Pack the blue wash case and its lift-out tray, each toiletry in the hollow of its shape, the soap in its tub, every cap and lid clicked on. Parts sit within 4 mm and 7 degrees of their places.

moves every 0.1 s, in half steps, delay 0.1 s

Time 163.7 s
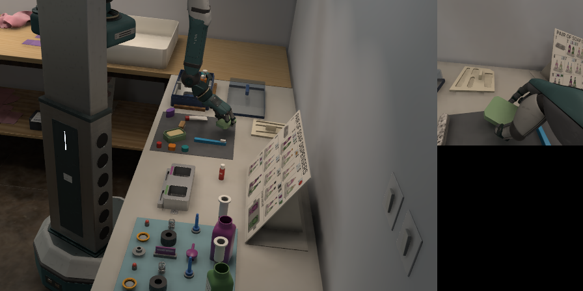C530 R531737710528590533578499437032t516515624i515579625m506544563e489603709

hold
R488484495t500512499i501488499
R469470489500502500500t500518497i502482497
R437468478500506500500t500519497i502481497
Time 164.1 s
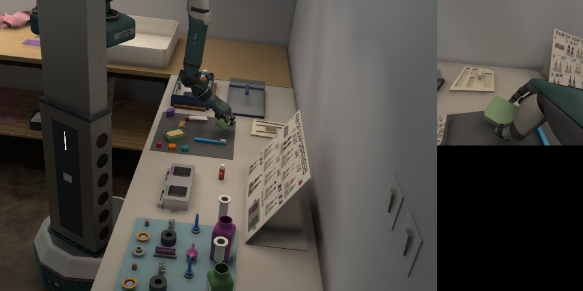C530 R530736710528590533577499437032t516515624i515579625m506544563e489602708

R405478469498510501500t501520497i502480497
R383488461498514501500m500501499
R376496457498518501500
R376502457498520501500
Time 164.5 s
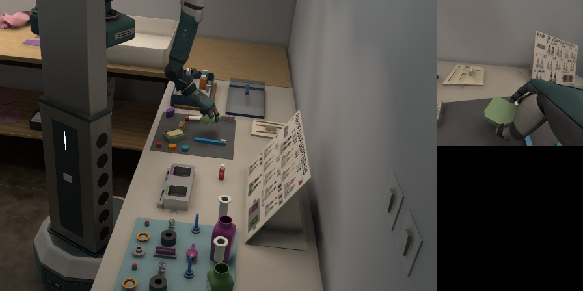C530 R511731703530591530573499431031t515516624i516579625m506545563e487598701

R377508461497522503500
R395524465497520503500
R418540471498518501500
R450538482498512501500
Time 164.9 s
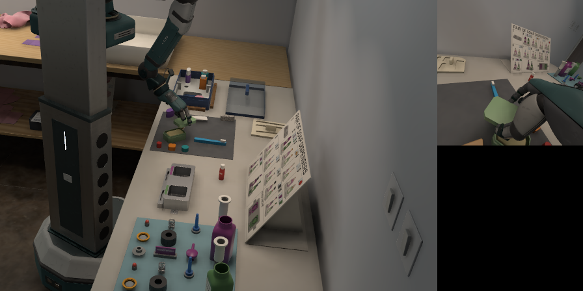C530 R487733695533591524562498421031t515516625i516579626m506545562e484607688

R477528493
hold
R497504499
hold
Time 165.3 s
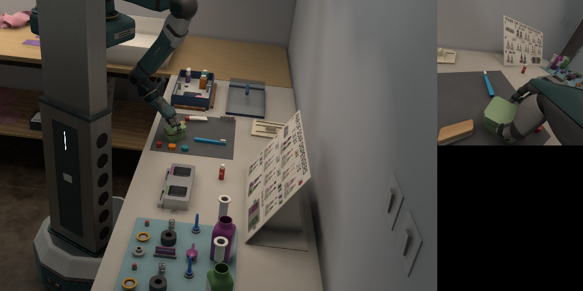C530 R480739693534592521558498418031t515516625i516579626m506545562e482616683

R499500498
hold
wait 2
R500500500502502499500
R499502498503504501500
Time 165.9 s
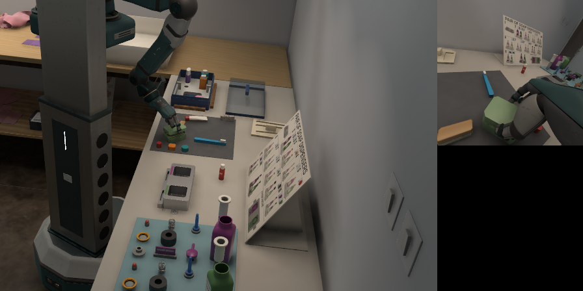C530 R480739693534592521558498418031t515516625i516579626m506545562e482616682

R499504496503504501500
R501506497t503520496
R500510500
R500512500
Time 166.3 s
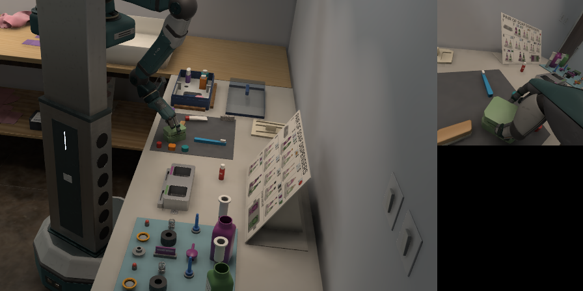C530 R480740692534591522556499417031t515516624i516579626m506545562e482616682

R500510500
R500510500
R500512500
R500512500
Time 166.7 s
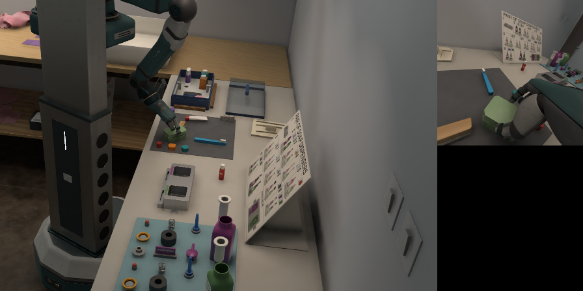C530 R480742692534591522556499417031t517516624i516579626m506545562e482619682

R500512500
R500516500
R500518500t499519497
R500500500
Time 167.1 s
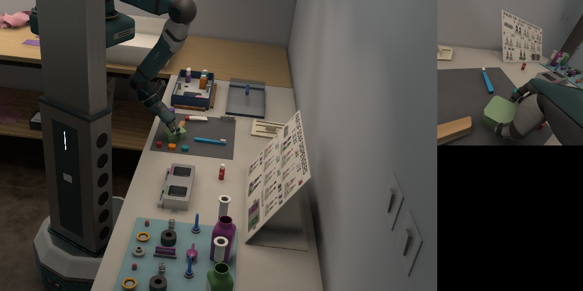C530 R480743692534591522556499417031t518516624i516579626m506545562e482620682

hold
hold
hold
hold
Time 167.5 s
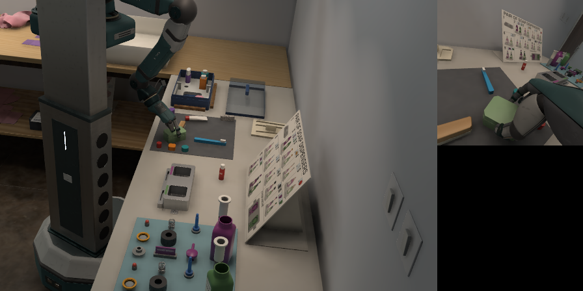C530 R480743692534591522556499417032t516516624i516579626m506545562e482620682

hold
R501502502497494505500t501518497i501482497
R503502501493486513500t501516498i500484498
R505500503484470522500t501514498i501486498
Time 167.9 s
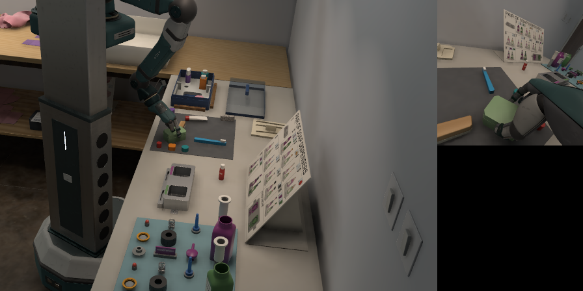C530 R480743692531593522558499419032t517516624i516579625m506545562e482619682

R506500505475456529500t500513498i501487498
R506500505471446528500t498512498i502488498
R506500506468442525500i502489499
R505502509467440521500t496511499
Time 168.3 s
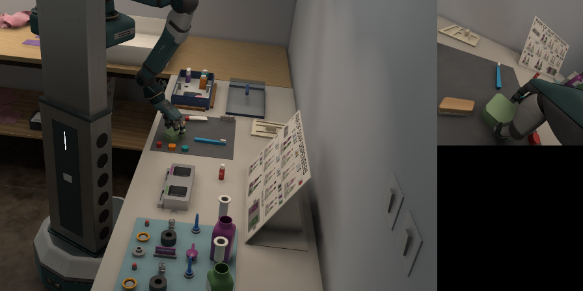C530 R480743692508599510581499442032t519516624i515579625m506545562e483612684

R503502510464440519500
R501502510462440514500t496510499
R501502510461442510500
R499504511458442507500
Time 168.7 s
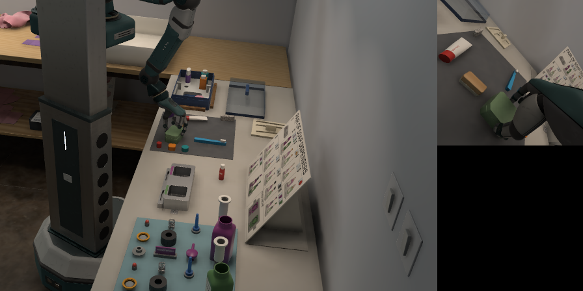C530 R480743692498599484598499481032t517516624i515580625m506545562e484609688

R497504511456444501500t498510499i501489499
R495506510453446496500
R493506511451448492500t500510499
R492506509447454485500
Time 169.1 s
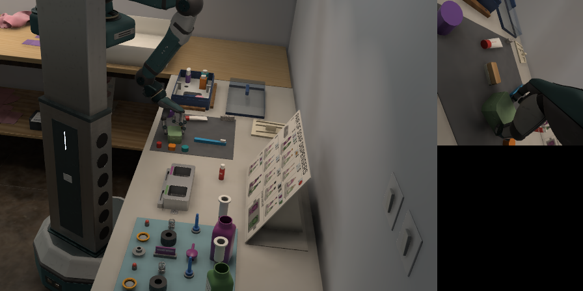C530 R480744693511588454598499521032t516516624i515580625m506545562e486616693

R494508506445458479500
R493510504447464477500
R494508506451472476500
R493506504465482482500
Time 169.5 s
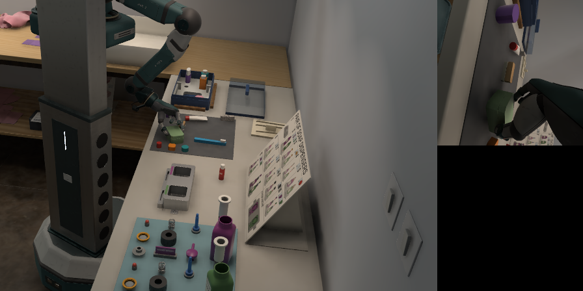C530 R480744693538562431588500548032t516516625i515580625m506545562e486634697

hold
R502498499508504504500
R504490499525512513500
R502470499523512514500
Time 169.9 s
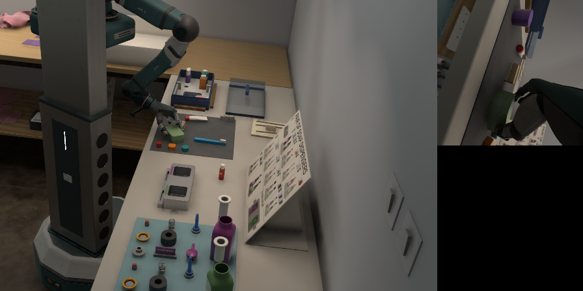C530 R480744693542557429586500551032t516515625i515580625m506545562e485641698

R502452499513506509500
R502448499
R500454500
R500470500500500500500
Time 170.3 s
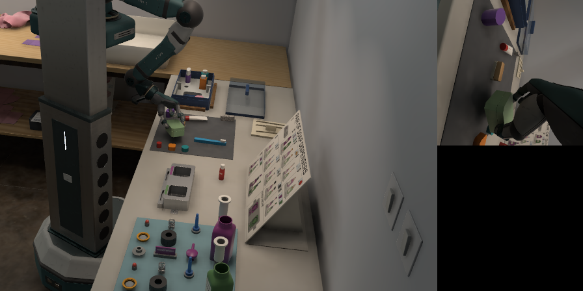C530 R480735693535565433588500547032t516515625i515580625m506545562e487627697

Rt502510499
hold
hold
B496500499
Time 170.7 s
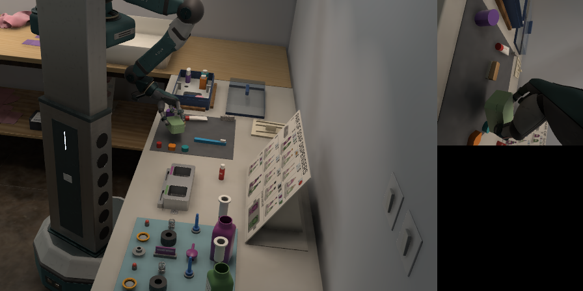C530 R480732693535565433588500547032t517515625i515579625m506545562e488624697

B484500496
B471500492
R496498495 B466500491
B472500492
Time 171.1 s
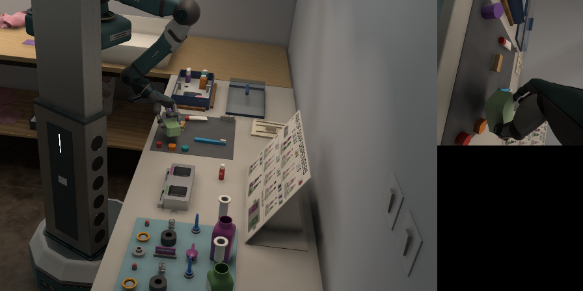C530 R475733685534565433589500546032t517515625i515579625m506545562e484624691

hold
R504500505500500500500
hold
hold
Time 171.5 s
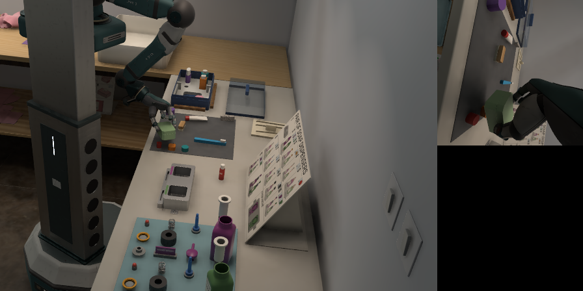C530 R473732680534565432590500544032t517515625i515579625m506545562e480624683

hold
hold
hold
hold
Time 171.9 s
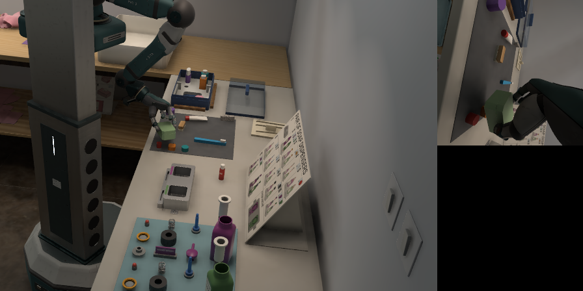C530 R472732680534565432590500545032t517515625i515579625m506545562e480624683

hold
R502484512500496500500t500512498i501488499
R505466530500488500500t499514498i501486498
R510452566500476500500t499515498
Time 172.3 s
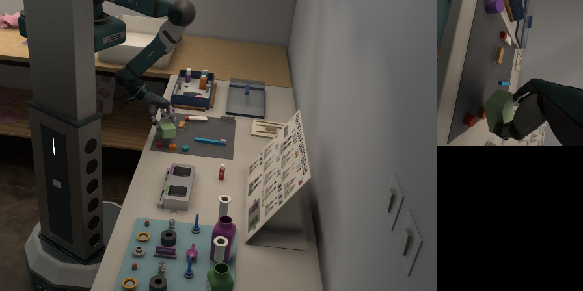C530 R473730682535565433588500547032t517515625i515579625m506545562e481623684

R514446598500462500500
R518462618497454499500t500514498
R519484624499452498500
R520496626500452500500
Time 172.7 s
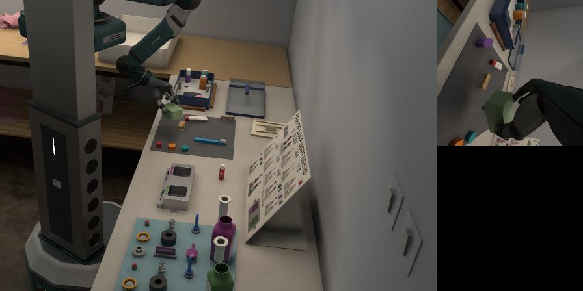C530 R477721703553565445572500569032t516516625i515579625m506545562e485614705

R523500627500454500500
R521502630500456500500
R522500631500458500500
R522500631500460500500
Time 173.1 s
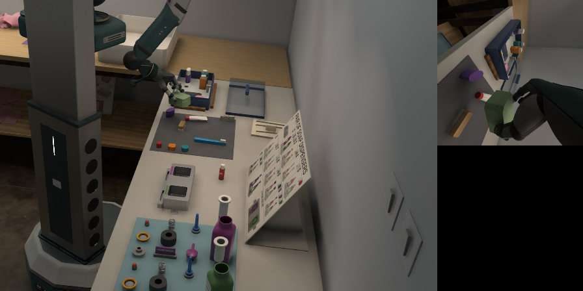C530 R482721730568565465546501589032t516516625i515579625m506545562e482610733

R522500631502464499500
R522500631502468499500
R522502631500470500500
R522516633500472500500
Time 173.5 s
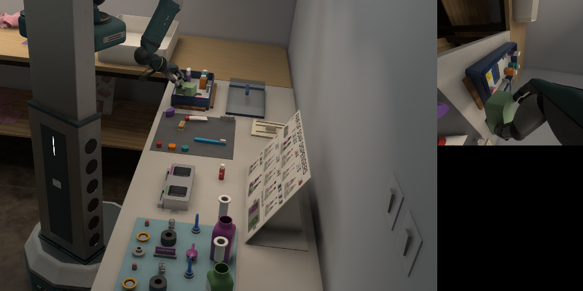C530 R487721758575564483522501598032t516516625i515579625m506545562e472602753

R521534630500476500500
R519554616500480500500
R514566594500484500500
R506556561502490499500t501515497
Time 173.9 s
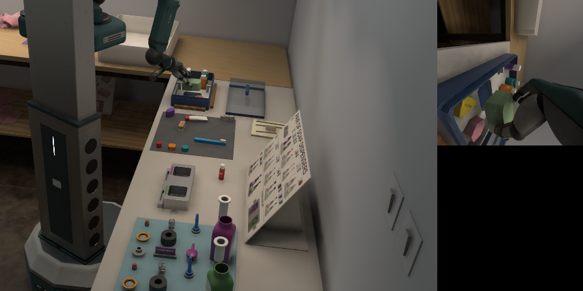C530 R492730784577564495505501600032t516516625i515579625m506545562e464604765

R501540531
R498522513
hold
hold
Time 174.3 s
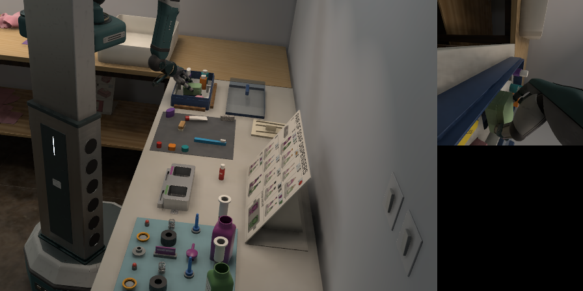C530 R493737790577563498502500600032t517516624i515579625m506545562e462613769

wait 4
R500502500498500501500
R502506499
R502508499498500501500
R500508500
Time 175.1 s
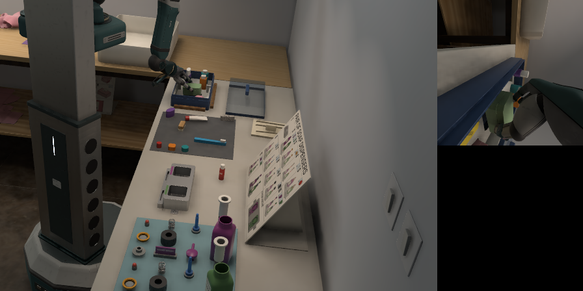C530 R493738790577564498502501600032t517516624i515579625m506545562e462613769

R500508500
R500508500
R500510500
R500510500
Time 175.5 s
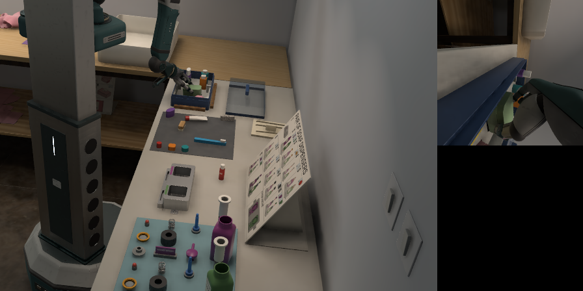C530 R493740790577564498502502600032t517516624i515579625m506545562e462615769

R500508500
R502508499
R502508499
R502508499
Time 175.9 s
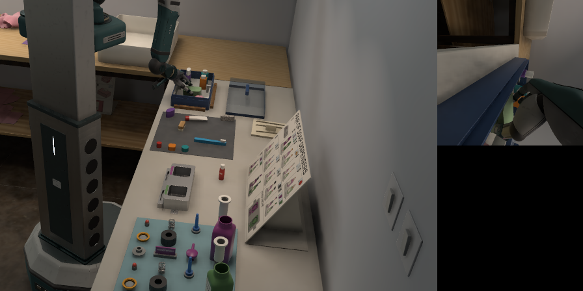C530 R494742790577564497502502600032t517516624i515579625m506545562e462617769

R502508499
hold
hold
hold
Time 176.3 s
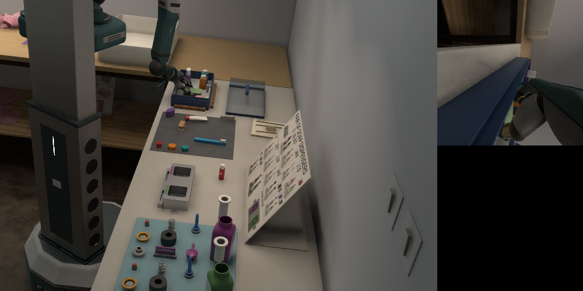C530 R494743790577564497502502600032t517516624i515579625m506545562e462618769

R500502500
R500504500
R500506500
R500510500498500501500
R500512500t503515498
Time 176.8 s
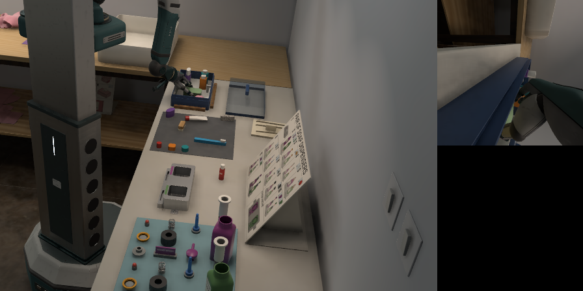C530 R494744790577564497502501600032t516515624i514579625m506545562e462619769

R502512499
R501500502500500500500
R500500500
hold
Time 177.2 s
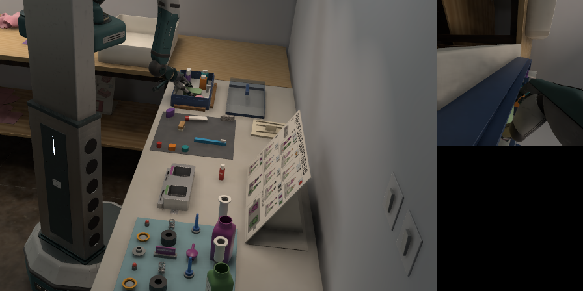C530 R494744790577564497502502600032t516515624i515579625m506545562e462619769

R500502500
hold
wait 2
R500506500
R500508500498500501500
